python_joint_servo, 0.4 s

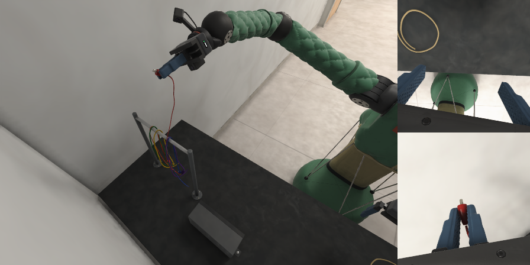R joints -37 121 55 77 98 -25 45, 958 -585 595, 98 13 -13, 5 -85 -52, 13. L joints 100 36 -83 116 103 -97 82, 639 41 184, 0 0 -100, 0 -100 0, 110. Torso joints 488. Base. Camera 1134 -226 849, -37 -50 -79, -76 65 -5
right.servo_j([-0.651, 2.119, 0.958, 1.347, 1.705, -0.428, 0.788])
right.gripper.move(0.013)
left.servo_j([1.750, 0.621, -1.455, 2.026, 1.793, -1.700, 1.428])
left.gripper.move(0.110)
torso.move(0.488)
base.move(0.000, 0.000, 0.000)

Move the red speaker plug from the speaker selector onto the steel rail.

right.servo_j([-0.508, 1.935, 0.873, 1.589, 1.582, -0.505, 1.161])
right.gripper.move(0.000)
left.servo_j([1.749, 0.621, -1.456, 2.024, 1.792, -1.700, 1.426])
